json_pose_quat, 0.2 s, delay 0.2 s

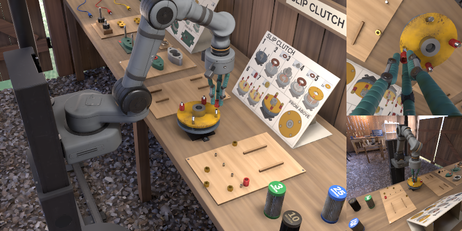R 524 -68 152, 1 0 -100, -98 18 -1, 18. Base. Camera -142 -1132 1027, 33 72 -60, 91 -42 -1
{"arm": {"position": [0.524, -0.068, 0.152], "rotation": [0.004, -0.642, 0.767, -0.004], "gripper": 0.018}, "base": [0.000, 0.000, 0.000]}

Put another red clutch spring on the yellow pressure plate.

{"arm": {"position": [0.523, -0.070, 0.133], "rotation": [0.003, -0.642, 0.767, -0.006], "gripper": 0.010}}
